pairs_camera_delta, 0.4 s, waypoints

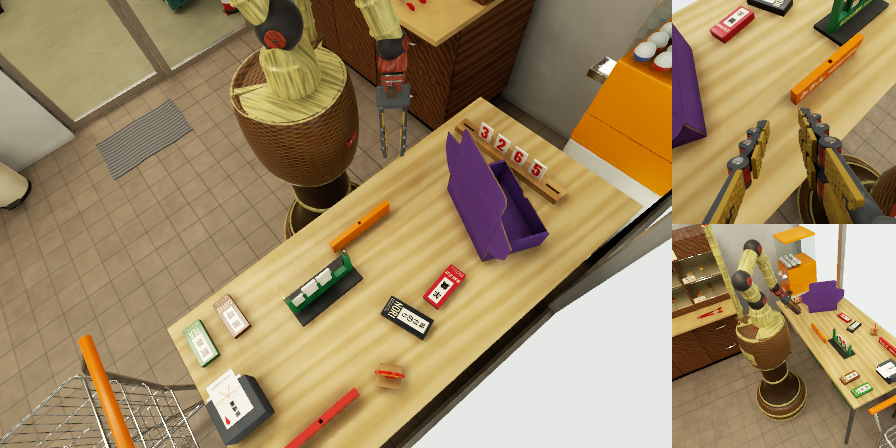R 168 -218 1095, 7 92 39, -99 1 16, 34. Base. Camera 1870, -14 -45 -88

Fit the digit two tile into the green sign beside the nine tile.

position x=+139 y=-53 z=+18 rotation rx=+15.6 ry=-10.8 rz=-17.0 | base forward=+0 left=+0 turn_left=+0.0
